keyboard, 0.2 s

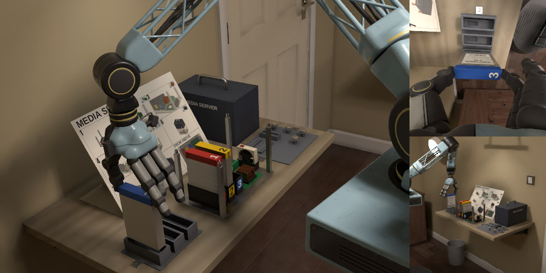R -202 607 928, 1 100 -2, 81 -2 -58, 94, tips 0 -59 176, 30 100 174, 0 58 178, -30 107 171. Base. Camera 796, -4 46 89, 100 8 0

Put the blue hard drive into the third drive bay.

> d1 r37 w2 x15 index 0 -4 1 ring 0 -2 0
